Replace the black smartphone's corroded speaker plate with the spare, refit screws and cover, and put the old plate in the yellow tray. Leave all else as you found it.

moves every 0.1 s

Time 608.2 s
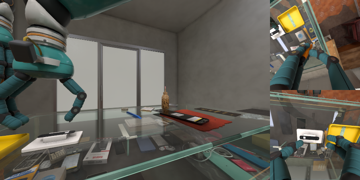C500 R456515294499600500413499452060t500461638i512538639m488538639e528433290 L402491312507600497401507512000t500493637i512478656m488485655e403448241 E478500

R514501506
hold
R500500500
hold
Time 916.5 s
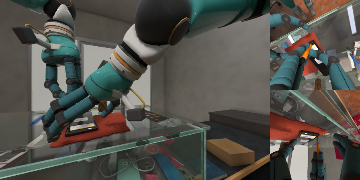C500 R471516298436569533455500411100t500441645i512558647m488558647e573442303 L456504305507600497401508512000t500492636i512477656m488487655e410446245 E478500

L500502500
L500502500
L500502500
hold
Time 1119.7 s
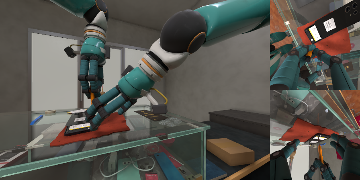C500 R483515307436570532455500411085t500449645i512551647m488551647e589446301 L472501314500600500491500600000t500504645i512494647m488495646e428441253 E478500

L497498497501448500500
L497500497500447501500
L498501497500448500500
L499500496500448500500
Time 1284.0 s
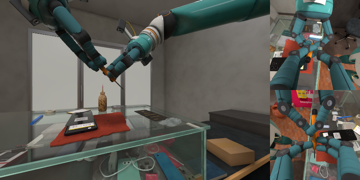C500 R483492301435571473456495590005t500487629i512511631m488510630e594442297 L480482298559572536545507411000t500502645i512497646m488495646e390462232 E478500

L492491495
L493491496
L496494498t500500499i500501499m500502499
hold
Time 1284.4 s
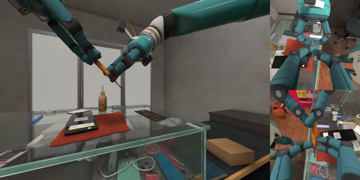C500 R483492301436571473456495590005t500487629i512510630m488510630e594442297 L477479297559572536545507411000t500503645i512497646m488495646e389461230 E478500

Lt500499499m500503499
Lt500496498i500503499m500504498
hold
hold
L495495497m500504499
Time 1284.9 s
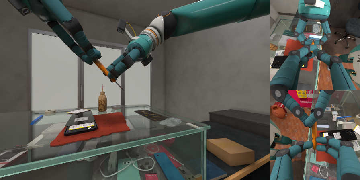C500 R483492301436571473456495590005t500487629i512510630m488510630e594442297 L477479296559573536545507411000t500503644i512497646m488495646e389461230 E478500

R500500500 L491491495
L489488494
L490488494t500497499i500502499m500503499
L489487494t500498499m500502499
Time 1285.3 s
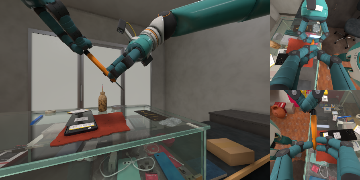C500 R483492301436571473456495590005t500487629i512510630m488510630e594442297 L473474294559572536545507411000t500502644i512497646m488496646e387459227 E478500

L486486492i500502499
L481484489499499501500i500502499
L476486485497497502500
L473492482493492505500t500497499e495485479
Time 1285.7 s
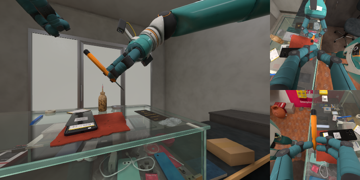C500 R483492301436571473456495590005t500487629i512510630m488510630e594442297 L463468289556575536549505413000t500503644i512497646m488496646e384457220 E478500

R501500501501499500500 L471499481489487509500m500503499e497481480
R507499509504495496500 L470502479487485510500t500499500i500501500m500501500e498482482
R514501518507491490500 L468506479486485510500t500501500i500500501e498487485
R515499522510489489500m500494497 L467504479487485511500i500499500m500500499e499488486
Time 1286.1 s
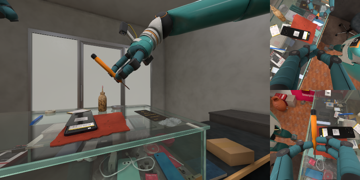C500 R487492306445579473447492585005t500487629i512510630m488510630e592441297 L450470279536588530566498425000t500503645i512496647m488495647e383450212 E478500

R515499522510489489500 L467503479487485511500t500501500e500488487
R516500521510489488500 L468504479486485510500
R517500521510489488500 L468505479486485510500t500499500i500500499m500501500
R516499522510489488500 L468504479487485511500
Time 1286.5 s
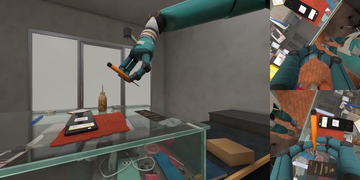C500 R495492316463590478432490573005t500487629i512510630m488510630e587439298 L435472269517597517582496443000t500503644i512496646m488495646e382446206 E478500

R516500522509489488500 L468504479487485511500
R516500521510489488500e485492500 L468505479487486510500t500500499
R516500521510489488500e486492499 L470505481487487509500e501493491
R516499521510489488500e487493499 L481502488492491506500i500500501
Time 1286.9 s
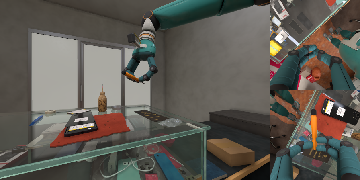C500 R502492326483598487419493559005t500487629i512510630m488510630e581436298 L421474260501600501592499462000t500503644i512496645m488495646e382444202 E478500

R516501521510489488500
R516501521510489489500 Lt500501500
R515500519509490490500
R510500512506494493500 L500500500
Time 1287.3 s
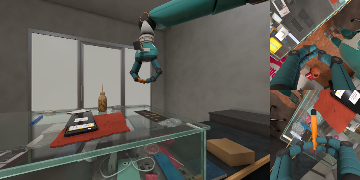C500 R509493335499600499411499545005t500487629i512510630m488510630e576435298 L421474260500600500593500463000t500504644i512496646m488496646e382444202 E478500

Li500499500
Lm500501499
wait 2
R500500500 Lm500501500
R501500500 B500500501
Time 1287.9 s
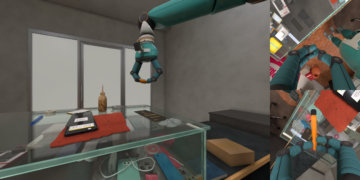C500 R509493336500600500411500545005t500487629i512510630m488510630e576435299 L421474260500600500593500463000t500504644i512496646m488496646e382444202 E478500

R502500500 B500499503
R504500499500501500500 B500499505
R505500499 B501499506
R506500499500502500500 B501498507
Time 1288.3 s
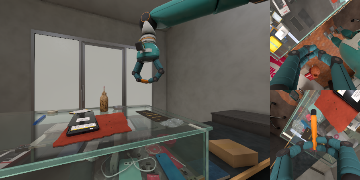C500 R511493335500600500411500546005t500487629i512510630m488510630e577435298 L421474260500600500593500463000t500504644i512496646m488496646e382444202 E478500

R506500499 B501498509
R508501498500502500500 B501498510
R509500497500502500500 B501498511
R510500497500503500500 B500497513
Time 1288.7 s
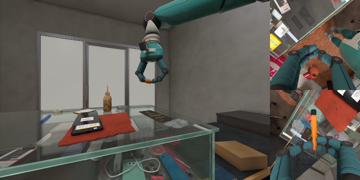C500 R515493334500600500413500549005t500487629i512510630m488510630e581435297 L421474260500600500593500463000t500504644i512496646m488496646e382444202 E478500

R510500497499503500500 B501497514
R512500497499503500500 B501496515
R512500497500503500500 B501496516
R513500496500504500500e512497494 B501496518
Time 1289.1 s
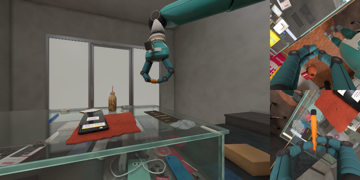C500 R520493333500600500415500553005t500487629i512510630m488510630e586435295 L421474260500600500593500463000t500504644i512496646m488496646e382444202 E478500

R514500495500504500500e512496493 B502496518
R514500495500504500500 B502496519
R515501495500504500500 B502496520
R516500495500504500500 B502495522
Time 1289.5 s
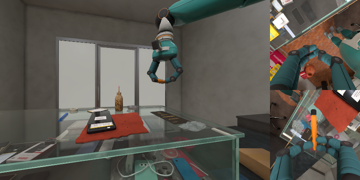C500 R526493331500600500419500558005t500487629i512510630m488510630e592434292 L421474260501600500593500463000t500504644i512496646m488496646e382444203 E478500

R516499494499504500500 B502495522
R516500493499504500500 B501495523
R516500493500505500500 B501495523
R517500492500505500500 B502495524
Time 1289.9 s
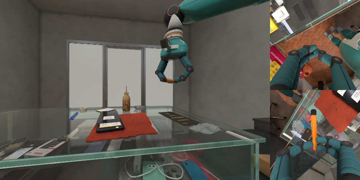C500 R534493328500600500423500564005t500487629i512510630m488510630e599435289 L421474260500600500593500463000t500504644i512496646m488496646e382444203 E478500

R517500492500505500500 B502495523
R517501492500505500500 B502495524
R517500491500505500500t500506497m500493496 B502495525
R516500490499505500500 B502495525
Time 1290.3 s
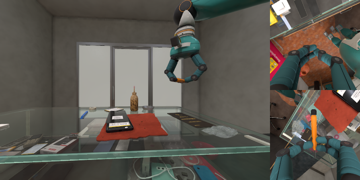C500 R541493325499600501428499569005t500487630i512510630m488509630e607437285 L421474260500600500593500463000t500504644i512496646m488496646e382444203 E478500

R516500490499505500500 B502494524
R516500491500505500500 B502494524
R517500491500504499500 B502495524
R516500490499504499500 B502495524
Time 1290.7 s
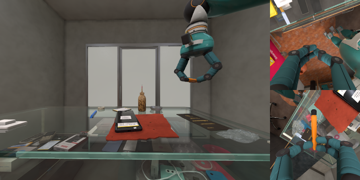C500 R548493320500600500433500574005t500487630i512510630m488509630e613439281 L421474260500600500593500463000t500504644i512496646m488496646e382444203 E478500

R514500489499505500500 B502495524
R514500489500505500500 B502495523
R515500490500505500500 B502495523
R514500490500504500500 B502495522
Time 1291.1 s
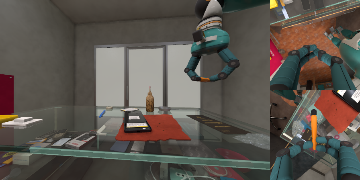C500 R555493316500600500439500579005t500487630i512510630m488509630e619441276 L421474260500600500593500463000t500504644i512496646m488496646e382444203 E478500

R512501489500504500500 B502495522
R512500490499504500500 B501495520
R512500490499504500500 B501496520
R511500490500504500500 B502496519
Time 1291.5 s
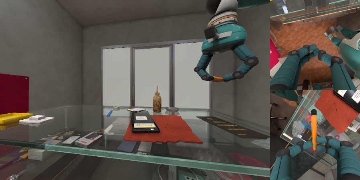C500 R560493312500600500444500583005t500487630i512510630m488509630e624444272 L421474260500600500593500463000t500504644i512496646m488496646e382444203 E478500

R510500491500503500500 B502496518
R509500492500503500500 B501496516
R509500492500503500500t500507496m500495498 B501497515
R508500492500503500500 B501497515
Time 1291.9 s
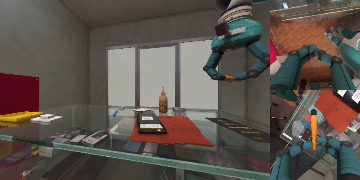C500 R564493308500600501448499585005t500487630i512510630m488509630e628447268 L421474260500600500593500463000t500504644i512496646m488496646e382444202 E478500

R507500493499503500500 B501497514
R506500494 B501497512
R506500494500502500500 B501498510
R505500495500502500500 B501498509
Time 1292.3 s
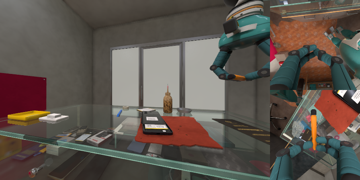C500 R567493305500600500451500587005t500487630i512510630m488509630e630449266 L421474260500600500593500463000t500504644i512496646m488496646e382444202 E478500

R504500495 B500498508
R503500496500501500500 B500498507
R503500497500501500500 B501499505
R502500499500501500500 B501500503
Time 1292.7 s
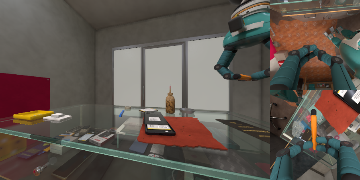C500 R569493304500600500452500588005t500487630i512510630m488509630e631451264 L421474260500600500593500463000t500504644i512496646m488496646e382444202 E478500

R500500500
hold
R500500499
hold
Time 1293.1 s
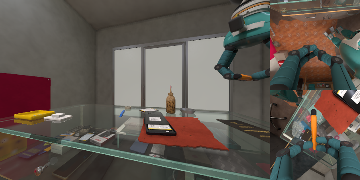C500 R569493304500600500452500588005t500487630i512510630m488509630e632451264 L421474260500600500593500463000t500504644i512496646m488496646e382444202 E478500

hold
hold
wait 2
R511504513500495500500
R522508526500490500500
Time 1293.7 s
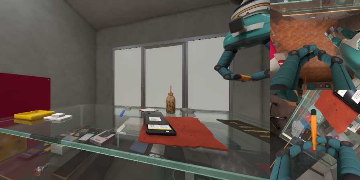C500 R570493306500600500450500586005t500487630i512510630m488509630e632451264 L421474260500600500593500463000t500504644i512496646m488496646e383444202 E478500

R527509532500488500500
R527509531501487500500
R526509530501487499500 Li500498500
R526508531501488499500
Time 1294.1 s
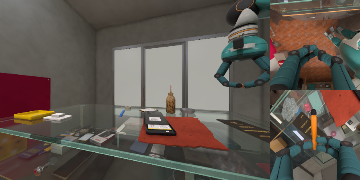C500 R582497320500600499434500575005t500487630i512510630m488509630e632452264 L421474260500600500593500463000t500504644i512496646m488496646e382444202 E478500

R525509531501488500500 Lt500501500
R524510531501488500500
R522511530501488499500
R520512530501488499500
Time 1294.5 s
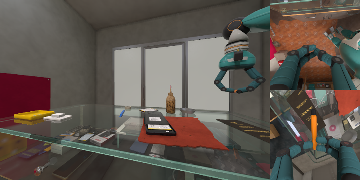C500 R592502333500600499422500562005t500487630i512510630m488509630e630451268 L421474260500600500593500463000t500505644i512495646m488496646e382444202 E478500

R517514530501488499500 Li500501500
R515516530501489499500 Lt500499500
R513516529501489500500
R512517529501489500500e484498519
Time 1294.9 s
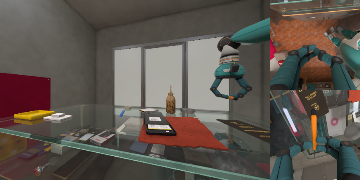C500 R598509347500600499412500547005t500487630i512510630m488509630e624451276 L421474260500600500593500463000t500505644i512495646m488496646e382444202 E478500

R511518530501489500500e483498520
R511516528502490499500 Li500501500
R507511517501494499500
R502502506
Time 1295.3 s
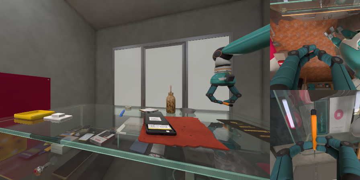C500 R602515357500600500406500535005t500487630i512510630m488509630e618451284 L421474260500600500593500463000t500505644i512495646m488496646e382444202 E478500

Li500502500
hold
hold
hold
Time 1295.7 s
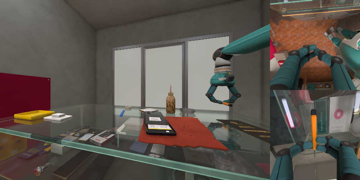C500 R602515358500600500406500535005t500487630i512510630m488509630e618451284 L421474260500600500593500463000t500505644i512496647m488496646e382444202 E478500

R500508500
R500516500
R500519500 Li500502499
R500518500
